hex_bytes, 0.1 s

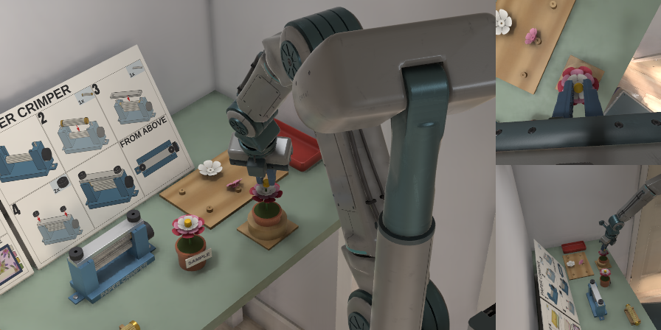R -8 1020 1233, 9 94 34, 97 0 -24, 13. Camera 1158, -3 62 78, 100 4 0

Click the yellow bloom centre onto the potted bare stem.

7F67F8804800800800EC4
